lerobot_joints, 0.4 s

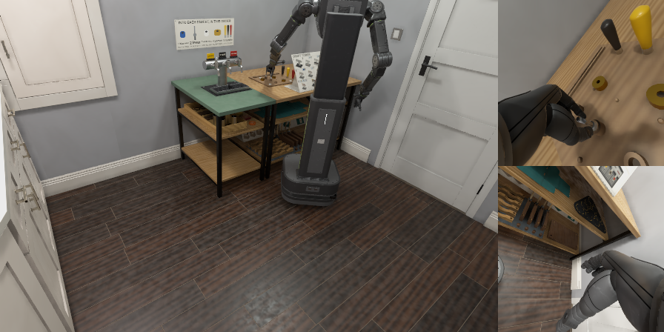R joints -40 14 0 83 -1 -11 2, 164 -301 721, -7 -18 -98, 99 13 -10, 81, tips 13 -10 103, 18 89 104, 3 90 105, -11 90 102, -24 88 86. L joints 20 30 -27 56 13 -35 39, 542 377 823, 0 1 -100, -94 -34 0, 7, tips 13 -25 104, 13 -53 106, 5 -36 62, -9 -34 55, -18 -33 50. Torso joints 923. Base. Camera -1994 425 1515, 84 3 -55, 7 -100 5
{"right_j1.pos": -39.8, "right_j2.pos": 13.5, "right_j3.pos": -0.5, "right_j4.pos": 83.5, "right_j5.pos": -1.1, "right_j6.pos": -11.5, "right_j7.pos": 1.8, "right_grip.pos": 100, "right_thumb_x.pos": 12.6, "right_thumb_y.pos": -10.4, "right_thumb_z.pos": 103.3, "right_index_x.pos": 17.7, "right_index_y.pos": 89.0, "right_index_z.pos": 104.2, "right_middle_x.pos": 3.4, "right_middle_y.pos": 89.7, "right_middle_z.pos": 105.3, "right_ring_x.pos": -10.5, "right_ring_y.pos": 90.0, "right_ring_z.pos": 102.2, "right_little_x.pos": -23.6, "right_little_y.pos": 87.9, "right_little_z.pos": 85.7, "left_j1.pos": 19.6, "left_j2.pos": 29.6, "left_j3.pos": -27.0, "left_j4.pos": 55.7, "left_j5.pos": 13.5, "left_j6.pos": -34.6, "left_j7.pos": 38.8, "left_grip.pos": 8, "left_thumb_x.pos": 12.6, "left_thumb_y.pos": -25.3, "left_thumb_z.pos": 104.4, "left_index_x.pos": 12.8, "left_index_y.pos": -52.6, "left_index_z.pos": 105.8, "left_middle_x.pos": 5.4, "left_middle_y.pos": -36.4, "left_middle_z.pos": 62.1, "left_ring_x.pos": -8.5, "left_ring_y.pos": -34.1, "left_ring_z.pos": 55.4, "left_little_x.pos": -18.1, "left_little_y.pos": -32.6, "left_little_z.pos": 50.1, "t1.pos": 923.2, "forward.pos": 0.0, "left.pos": 0.0, "turn_left.pos": 0.0}

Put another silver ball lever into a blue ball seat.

{"right_j1.pos": -39.8, "right_j2.pos": 13.5, "right_j3.pos": -0.5, "right_j4.pos": 83.5, "right_j5.pos": -1.1, "right_j6.pos": -11.5, "right_j7.pos": 1.8, "right_grip.pos": 100, "right_thumb_x.pos": 12.5, "right_thumb_y.pos": -10.3, "right_thumb_z.pos": 103.3, "right_index_x.pos": 17.8, "right_index_y.pos": 89.0, "right_index_z.pos": 104.3, "right_middle_x.pos": 3.3, "right_middle_y.pos": 89.6, "right_middle_z.pos": 105.3, "right_ring_x.pos": -10.6, "right_ring_y.pos": 89.9, "right_ring_z.pos": 102.2, "right_little_x.pos": -23.7, "right_little_y.pos": 87.8, "right_little_z.pos": 85.8, "left_j1.pos": 19.6, "left_j2.pos": 29.6, "left_j3.pos": -27.0, "left_j4.pos": 55.7, "left_j5.pos": 13.5, "left_j6.pos": -34.6, "left_j7.pos": 38.8, "left_grip.pos": 0, "left_thumb_x.pos": 12.6, "left_thumb_y.pos": -31.8, "left_thumb_z.pos": 104.4, "left_index_x.pos": 14.1, "left_index_y.pos": -42.1, "left_index_z.pos": 105.0, "left_middle_x.pos": 5.4, "left_middle_y.pos": -36.5, "left_middle_z.pos": 62.0, "left_ring_x.pos": -8.6, "left_ring_y.pos": -34.2, "left_ring_z.pos": 54.8, "left_little_x.pos": -17.8, "left_little_y.pos": -32.7, "left_little_z.pos": 50.0, "t1.pos": 923.2, "forward.pos": -0.1, "left.pos": 0.1, "turn_left.pos": 0.0}
